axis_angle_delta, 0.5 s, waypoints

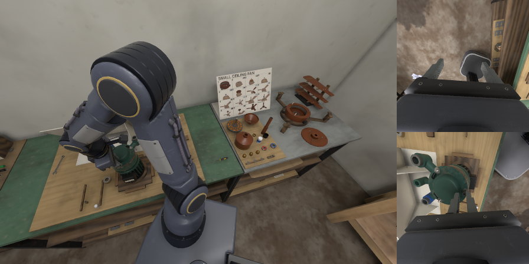R 382 -264 248, 8 -15 -99, -65 75 -16, 16. L 436 400 324, 0 -1 -100, 26 -96 1, 92. Base. Head -76 52. Camera -10 -73 792, 14 -60 -78, -97 -24 0

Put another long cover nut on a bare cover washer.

right position: 10.1 -1.7 -0.5; rotation: 0.14 0.21 0.97 19.8; gripper: 2.5
left position: 0.1 0.0 0.0
base: 0.0 0.0 0.0
